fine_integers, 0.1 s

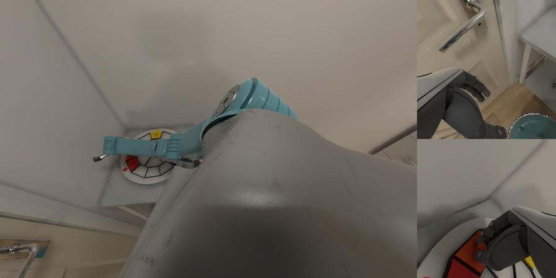R 572 -337 45, 1 0 -100, 62 -79 0, 2, tips 15 35 124, 24 56 125, 6 49 124. L 312 109 172, -37 -30 -88, -87 -22 44, 60, tips 15 -9 124, 21 -84 125, 4 -84 125. Base. Head -73 52. Camera 57 -72 672, 18 -59 -78, -96 -29 0
57197,-33677,4515,29671,10237,88,239,1462,3519,12383,2401,5625,12525,588,4891,12447,31162,10869,17187,21325,-15852,-1668,5968,1498,-931,12415,2109,-8384,12541,420,-8415,12504,0,0,0,-12746,9019

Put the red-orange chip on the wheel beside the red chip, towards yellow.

57196,-33688,4519,29671,10236,78,198,1462,3423,12382,2410,5733,12527,588,4994,12446,31169,10861,17186,21324,-15852,-1669,6005,1491,-909,12401,2105,-8406,12541,422,-8413,12492,-2,-2,3,-12739,9019
